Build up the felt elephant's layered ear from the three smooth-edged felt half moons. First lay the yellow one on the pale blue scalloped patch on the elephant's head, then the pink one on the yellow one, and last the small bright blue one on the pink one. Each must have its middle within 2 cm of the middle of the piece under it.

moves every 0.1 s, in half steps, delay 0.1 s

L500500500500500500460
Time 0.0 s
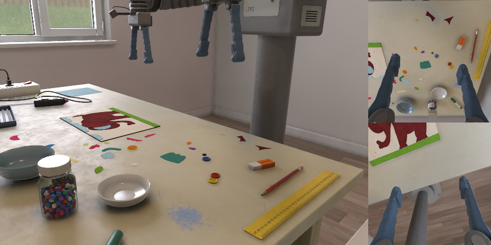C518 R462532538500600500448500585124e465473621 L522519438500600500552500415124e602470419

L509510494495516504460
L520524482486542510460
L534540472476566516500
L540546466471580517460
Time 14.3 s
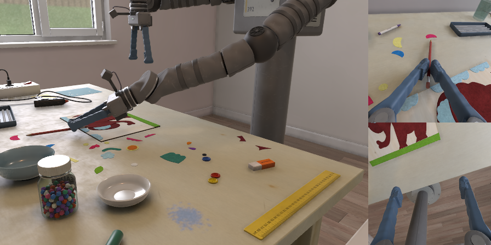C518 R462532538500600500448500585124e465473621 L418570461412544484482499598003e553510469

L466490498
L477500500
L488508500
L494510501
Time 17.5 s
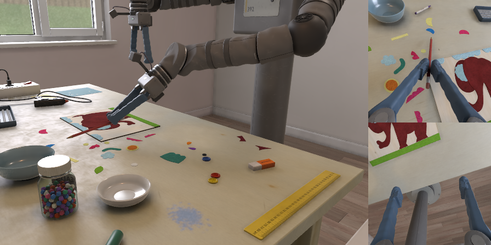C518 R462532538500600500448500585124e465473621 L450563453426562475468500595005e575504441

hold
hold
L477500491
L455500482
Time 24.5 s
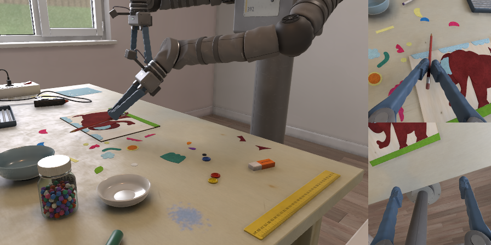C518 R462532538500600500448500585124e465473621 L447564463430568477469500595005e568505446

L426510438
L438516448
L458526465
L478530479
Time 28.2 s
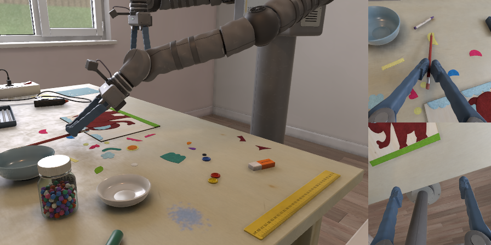C518 R462532538500600500448500585124e465473621 L425568441428565475467500594005e551500460

L544510527
L574506543
L595504556
L608502565
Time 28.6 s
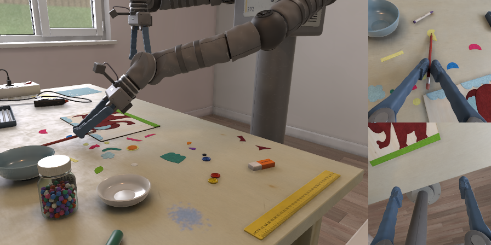C518 R462532538500600500448500585124e465473621 L431570444428564475467500594005e557503455

L612500567500500500500
L603500561
L585498553
L556492535
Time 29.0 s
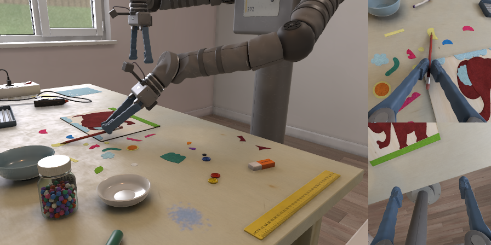C518 R462532538500600500448500585124e465473621 L447570455428564474467500594005e572509446

L527482521
L495468523501504498500
L467458534500508496500
L435462556503514492500
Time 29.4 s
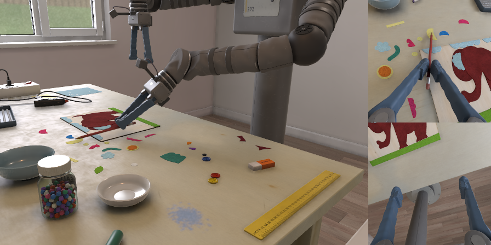C518 R462532538500600500448500585124e465473621 L454568460428564475467500594005e577510444

L414476574502520489500
L406488580503522488500
L414496574504520490500
L442498551501514494500
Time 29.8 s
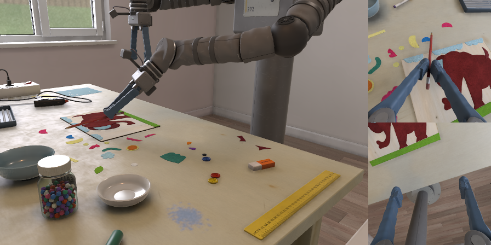C518 R462532538500600500448500585124e465473621 L442564470429568482476500597005e565505449

hold
L489500510
L496500502
hold
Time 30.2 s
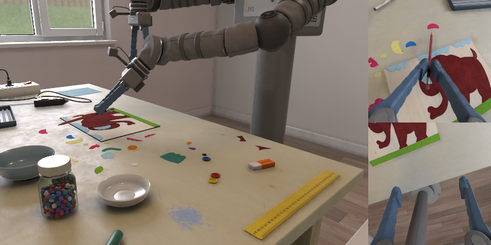C518 R462532538500600500448500585124e465473621 L435563476430570487482500598005e557503455

hold
L475500494500500504500
L450504490500500507500
L433510487498500511500
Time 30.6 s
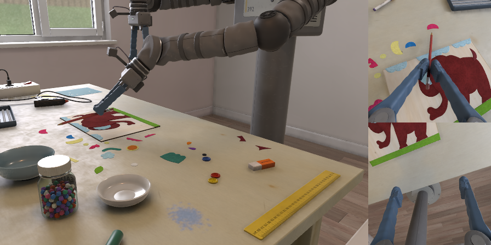C518 R462532538500600500448500585124e465473621 L434563476430570487482500598005e557503455

L431516486498500511500
L451524488
L469530493499500506500
L486530496
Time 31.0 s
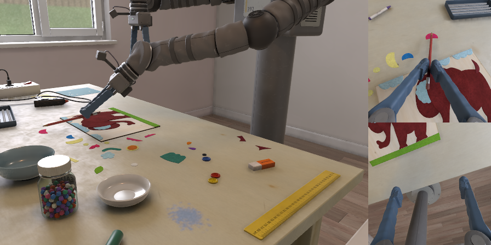C518 R462532538500600500448500585124e465473621 L424566474426566487482500598005e551502463

L497524501
L512514512
L527508524
L544504535
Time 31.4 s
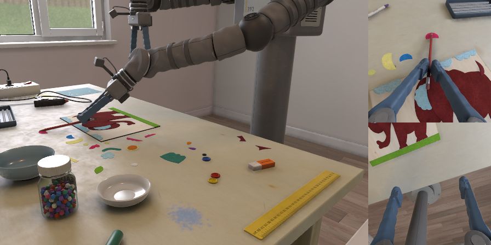C518 R462532538500600500448500585124e465473621 L423570474425565486482500598005e550504466

L554504543
L552502541
L545500537
L527492524
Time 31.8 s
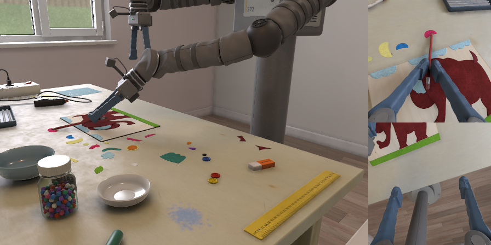C518 R462532538500600500448500585124e465473621 L430570480425565486482500598005e555508462

L519484512
L519476495
L530472486
L540472478
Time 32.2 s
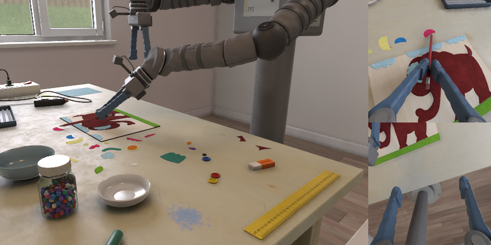C518 R462532538500600500448500585124e465473621 L434568483425565486482500598005e558509459

L542474474
L531482479
L519490488
hold
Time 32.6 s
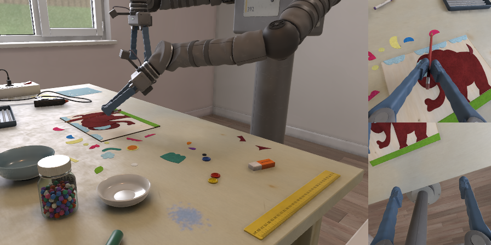C518 R462532538500600500448500585124e465473621 L440564479425565486482500598005e564508453

hold
hold
hold
L529492480500494500500e527510484
L559486459499490502500
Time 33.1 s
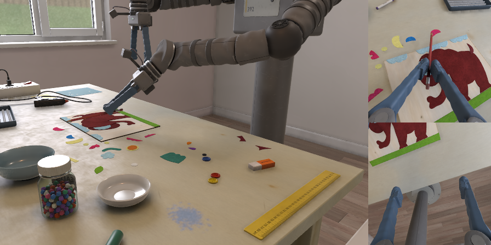C518 R462532538500600500448500585124e465473621 L441564478425565486482500598005e565508452

L591478436498484503500
L607474425497482505500
L618472420497480505500
L623472416497478505500
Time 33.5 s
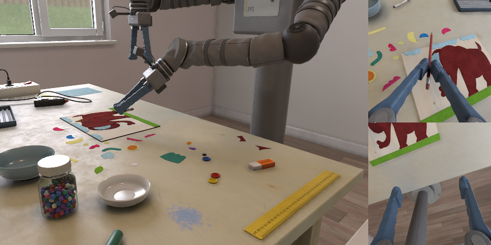C518 R462532538500600500448500585124e465473621 L453561470425564481475501597005e575510445

L625476412497478505500
L626480411497476505500
L627486412497476505500
L627492412497478505500
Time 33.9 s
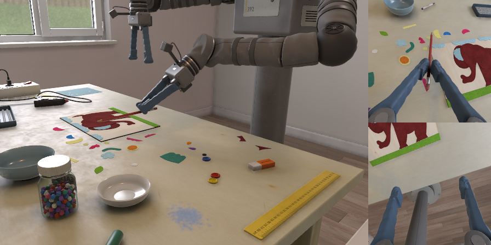C518 R462532538500600500448500585124e465473621 L473557457426561471464501593005e593510435

L627500412497478505500
L627506412497478505500
L626508413497478505500
L626508413497478505500
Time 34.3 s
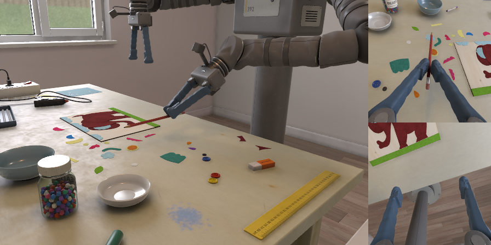C518 R462532538500600500448500585124e465473621 L493556443429559461453501588005e613507430

L629508413498478503500
L629508413498476503500
L629508413497476505500
L626508413497478505500
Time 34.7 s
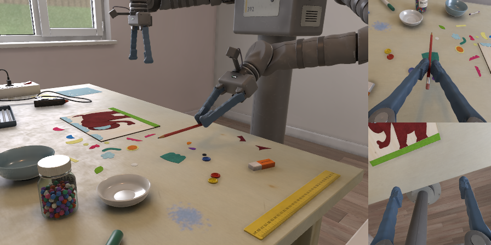C518 R462532538500600500448500585124e465473621 L514558429433556452442501582005e632501427

L626508413497478505500
L627508412497478505500
L628508415498484503500
L627512416499488502500
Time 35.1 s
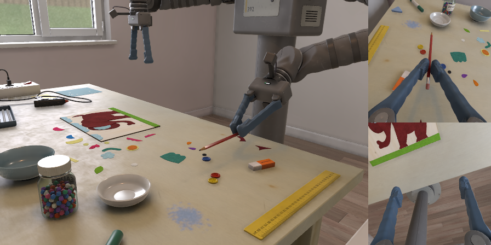C518 R462532538500600500448500585124e465473621 L534559415438554443433500574005e647490427

L617526422
L601542431
L576558448
L550566468498500499500
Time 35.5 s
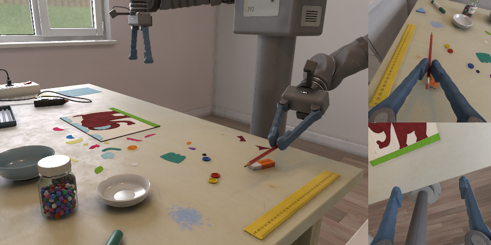C518 R462532538500600500448500585124e465473621 L553562402440553440429499570005e658478427

L528564485
L514552492500500500512
L507532497
L503518499
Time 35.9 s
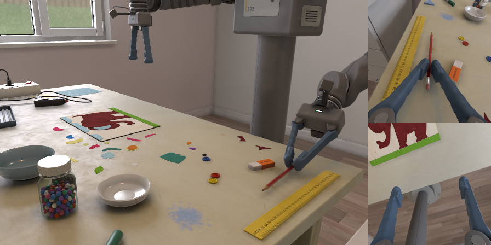C518 R462532538500600500448500585124e465473621 L559572398440552440429500570005e658480428

hold
hold
hold
hold
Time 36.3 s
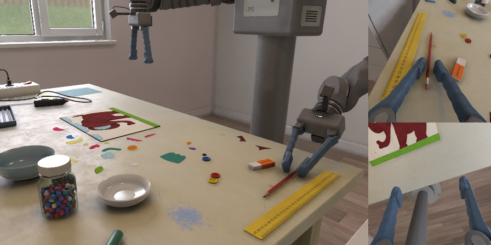C518 R462532538500600500448500585124e465473621 L560574398440552440429500570018e658482428

hold
L493470503
L481442507500502500500
L451426519500508500500
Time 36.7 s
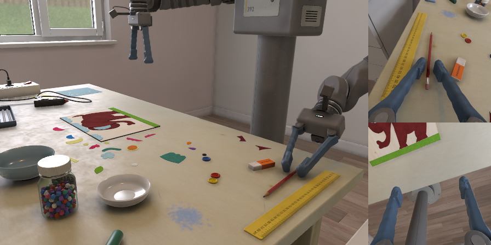C518 R462532538500600500448500585124e465473621 L560574398440553440429500570018e658481428

L419430532501514498500
L390452545501522498500
L376472553501526498500
L367486556501530498500e441552489
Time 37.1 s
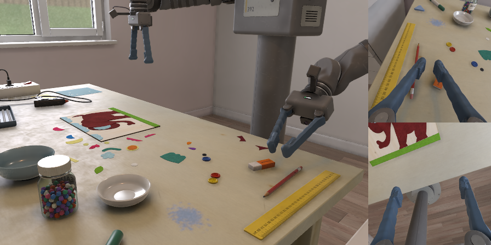C518 R462532538500600500448500585124e465473621 L549563402437553444433500575018e657479427

L364492557500530500500e432554488
L363494559500532500500
L363496559501532498500
L363494559499532497500
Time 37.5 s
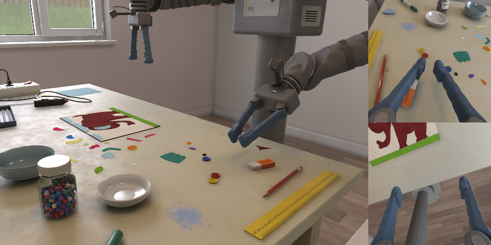C518 R462532538500600500448500585124e465473621 L528562411429554455446500584018e647488426

L364496560501530498500
L364496560501530498500
L365496558501530498500
L365494558501532498500
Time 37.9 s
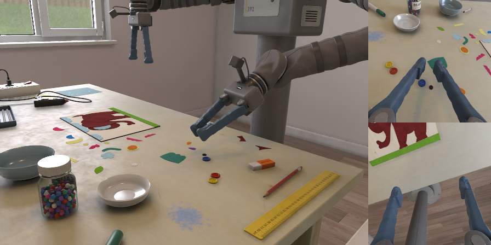C518 R462532538500600500448500585124e465473621 L506561420423555467461501592018e632495425

L365494558501532498500
L364496560501532498500
L364500560501530498500
L365506558501530498500
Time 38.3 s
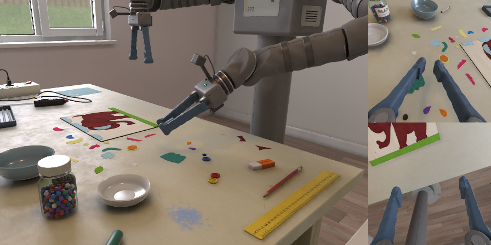C518 R462532538500600500448500585124e465473621 L484561430419556481478500598018e614497425

L365512558501530498500
L368520557501530498500
L371526557501530498500
L384526551500528500500
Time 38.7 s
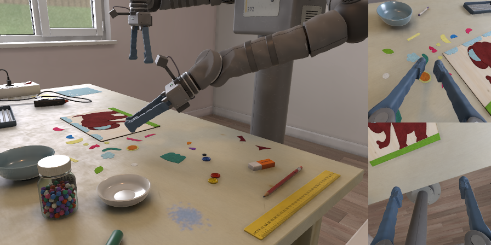C518 R462532538500600500448500585124e465473621 L463563439418557496494500600018e593495428

L400522540498522499500
L433514525498514499500
hold
hold
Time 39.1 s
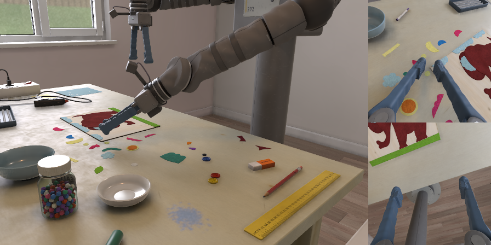C518 R462532538500600500448500585124e465473621 L446567446418557507508500600018e572488435

hold
hold
hold
L480502502
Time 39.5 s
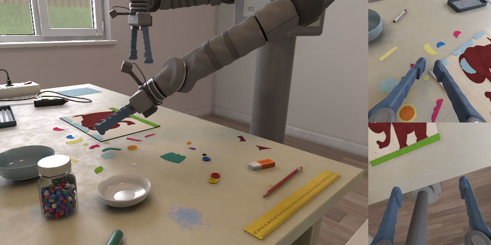C518 R462532538500600500448500585124e465473621 L444567447419557507509500600018e569487436

L459506505
L436508508
L425510508
L423512507
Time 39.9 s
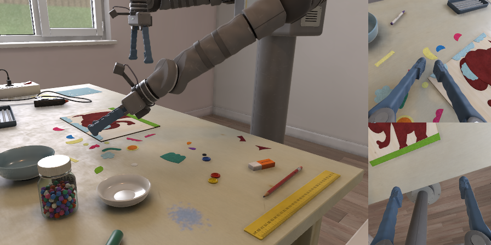C518 R462532538500600500448500585124e465473621 L438568448419558508509499600018e563485440

L424514505
L436518505
L449522503499500502500
L466524505
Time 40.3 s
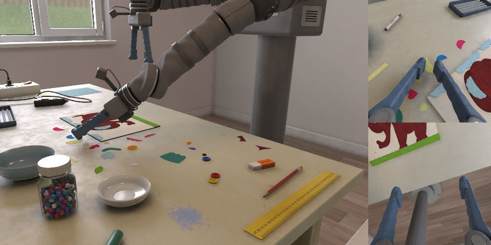C518 R462532538500600500448500585124e465473621 L427572448419558508509499600018e547484456

L481524505
L492518502
hold
hold
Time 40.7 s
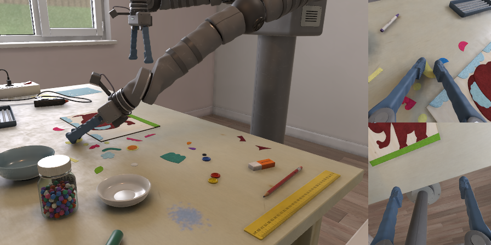C518 R462532538500600500448500585124e465473621 L424574449418557508509500600018e543492467

L502508501
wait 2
L503510502498500499491
L503510502498500499491
L503510502500500500491
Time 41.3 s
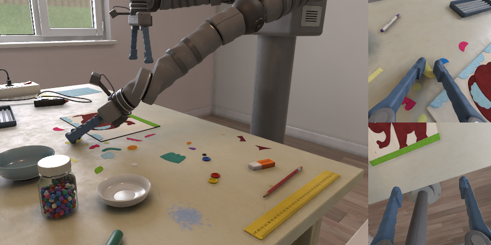C518 R462532538500600500448500585124e465473621 L423574449418557507509500600018e543493467

hold
hold
hold
hold
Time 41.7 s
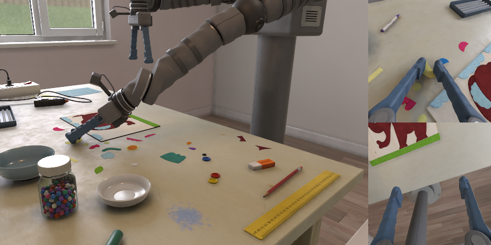C518 R462532538500600500448500585124e465473621 L423574449418557507509500600018e544493467

L503508502
L505490503499500497494e507478474
L507468507e514452447
L512448519
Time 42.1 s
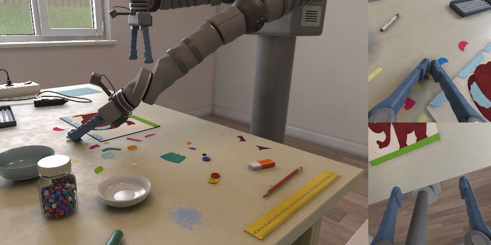C518 R462532538500600500448500585124e465473621 L424574449418557507509500600002e544492466

L513436532
L511450532
hold
hold
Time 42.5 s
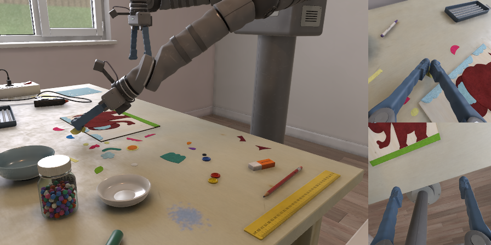C518 R462532538500600500448500585124e465473621 L426566453418558507509500600002e548483455

hold
L500498500502502501500
hold
hold
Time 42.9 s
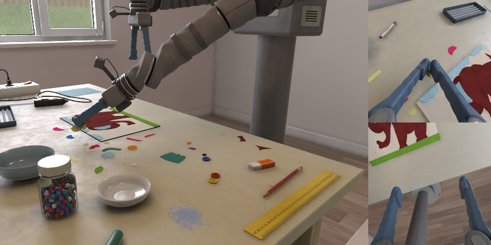C518 R462532538500600500448500585124e465473621 L426565453418557508509500600002e548481454

hold
hold
hold
L512500522
L524500545500502500500
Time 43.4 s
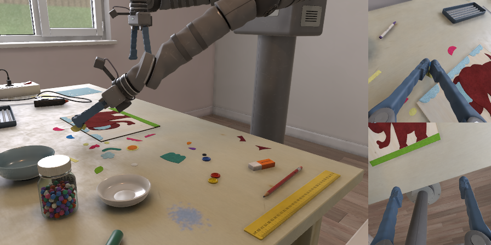C518 R462532538500600500448500585124e465473621 L426565453418557508510500600002e548482454

L536498571500504500500
L541498586500506500500
L544498593500508500500
L543504590499508502500
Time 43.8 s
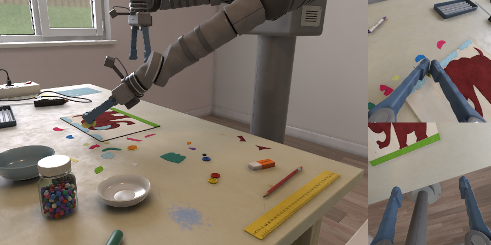C518 R462532538500600500448500585124e465473621 L431565464419558510511500599002e554484448

L534520570
L523536547500506500500
L511542523
L504540512502502501522
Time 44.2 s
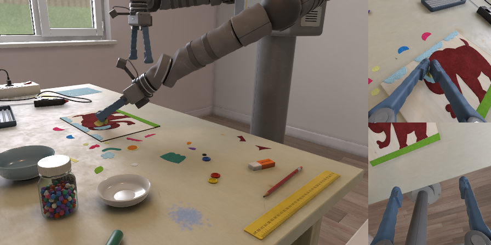C518 R462532538500600500448500585124e465473621 L437569475419558512515500599002e559490446

L504528505
hold
L502506501500500500500
L500500500
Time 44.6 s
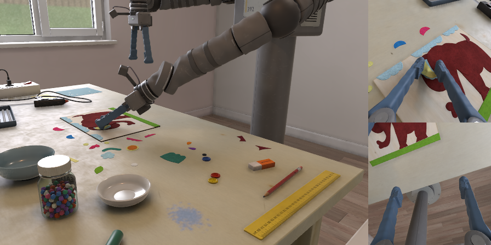C518 R462532538500600500448500585124e465473621 L437573476419557513515500599024e560494447

L500492500
L500482500
L498468499
L500460500
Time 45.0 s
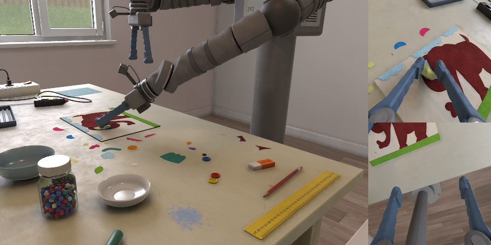C518 R462532538500600500448500585124e465473621 L437571476419557513515500599024e560493447

L500468500
hold
hold
hold
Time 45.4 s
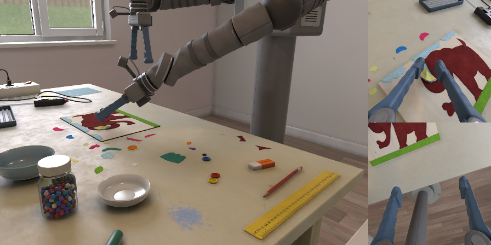C518 R462532538500600500448500585124e465473621 L437567476419557512515500599024e559489445

hold
hold
L494504480
L491508461
L491520461
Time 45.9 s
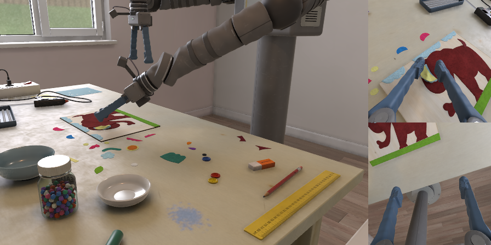C518 R462532538500600500448500585124e465473621 L437567475419557513515500599024e559489445

L494532475
L498536492
L499534497
L500522500
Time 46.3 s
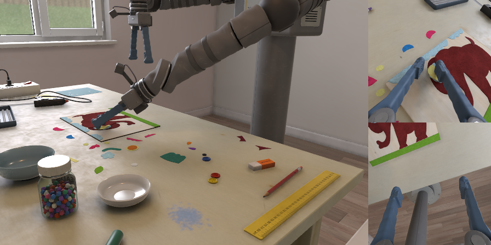C518 R462532538500600500448500585124e465473621 L436571471419557513515500599024e558490446

L500514500
hold
hold
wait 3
R488510485496474507460 L500488500
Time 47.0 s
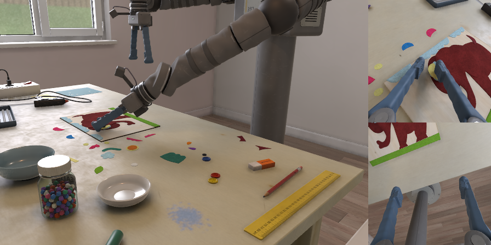C518 R462532538500600500448500585124e465473621 L436573471419557513515499599024e558492447

R473520472490446513460 L504466498
R463530461487424518460 L519438493
R459530456487416520500 L540418485500500500536
R459532456490414524460 L572420474
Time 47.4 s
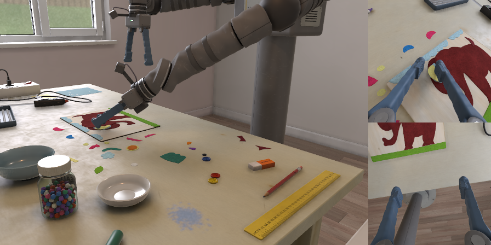C518 R459535535496600496430500572123e466477620 L436569470419557513515500599024e559489445

R457532455490414527460 L599430465e596452416
R457532455493414531460 L620444459e615464416
R457532455494414532460 L627450454e626468422
R457532455498416534460 L630454453
